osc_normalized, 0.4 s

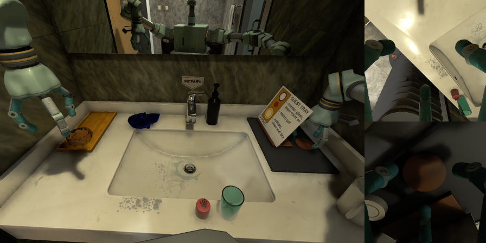R 514 -622 54, 0 0 -100, -23 97 0, 80, tips 0 -48 147, 41 24 147, -41 24 147. L 498 247 253, 0 0 -100, 94 -33 0, 88, tips 0 52 147, 45 -26 147, -45 -26 147. Base. Head -10 36. Camera 112 -17 503, 79 -14 -59, -17 -98 0

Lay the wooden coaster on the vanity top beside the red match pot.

[0.004, -0.001, -0.046, 0.002, 0.001, 0.045, -0.12, 0.000, 0.000, 0.000, 0.000, 0.000, 0.000, 0.000, 0.000, 0.000, 0.000, 0.000, 0.000, 0.000, 0.000, 0.000, -0.24, 0.000, 0.000, 0.000, 0.000, 0.000, 0.000, 0.000, 0.000, 0.000, 0.000, 0.000, 0.000, 0.000, 0.000]
